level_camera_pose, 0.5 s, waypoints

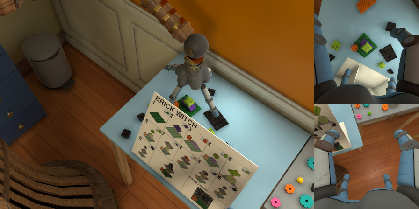R 169 962 93, 45 87 20, -15 29 -94, 195, tips 0 -110 179, 109 0 179, 0 109 179, -109 0 179. L 112 1089 699, 0 100 0, 77 0 64, 180, tips 0 99 179, 146 0 158, 0 -100 180, -143 0 160. Base. Camera 1198, -2 86 51, 100 2 0
R542740273545587520485529406195t500500500i500500500m500500500r500500500 L528772425500600500577500564180t500500500i500500500m500500500r500500500 B500500500

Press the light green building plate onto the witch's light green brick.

L524767425500600500566500575147t500487500m500522499r497500497
